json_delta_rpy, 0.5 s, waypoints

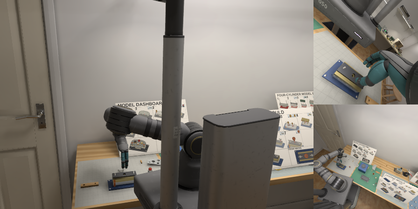R 323 175 924, -2 0 -100, -97 23 2, 45, tips 13 11 104, 18 68 105, 4 68 105. Base. Camera -630 468 1472, 87 -41 -27, -42 -91 1

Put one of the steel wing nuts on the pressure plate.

{"arm": {"position": {"x": -0.1, "y": 0.0, "z": 3.3}, "rotation": {"roll": -0.3, "pitch": 0.0, "yaw": 0.7}, "grip": 0.62, "thumb": {"thumb_x": 0.0, "thumb_y": -11.0, "thumb_z": 1.0}, "index": {"index_x": -2.0, "index_y": 12.1, "index_z": 1.0}, "middle": {"middle_x": 0.0, "middle_y": -19.0, "middle_z": -12.0}}, "base": {"forward": 0.0, "left": 0.5, "turn_left": 0.0}}
